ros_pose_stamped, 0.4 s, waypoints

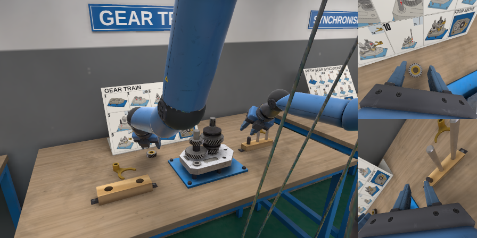R 483 -202 108, 68 -4 -74, -49 -77 -40, 35. L 620 180 55, 55 -32 -77, -50 -87 0, 56. Base. Camera -225 417 493, 86 -37 -35, -40 -92 -1
right_pose: {position: {x: 0.4832, y: -0.2017, z: 0.1080}, orientation: {x: -0.875, y: 0.319, z: -0.348, w: 0.104}}
right_gripper: {position: 0.0354}
left_pose: {position: {x: 0.6198, y: 0.1803, z: 0.0545}, orientation: {x: 0.908, y: -0.244, z: 0.328, w: 0.088}}
left_gripper: {position: 0.0558}
base: {forward: 0.0000, left: 0.0000, turn_left: 0.000}

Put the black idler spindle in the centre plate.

right_pose: {position: {x: 0.4925, y: -0.2248, z: 0.0885}, orientation: {x: -0.933, y: 0.105, z: -0.342, w: -0.030}}
left_pose: {position: {x: 0.6198, y: 0.1800, z: 0.0550}, orientation: {x: 0.908, y: -0.244, z: 0.328, w: 0.088}}
base: {forward: -0.0002, left: -0.0004, turn_left: 0.000}
